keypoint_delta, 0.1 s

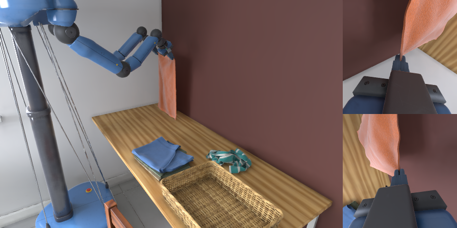R 1 286 1682, 44 72 54, 65 -67 36, 3. L -117 284 1896, 43 73 53, -60 67 -44, 3. Base. Camera 805, 0 39 92, 100 0 0

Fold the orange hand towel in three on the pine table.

R500500500503497501497502498 L500500500502497502497502498 B500500500
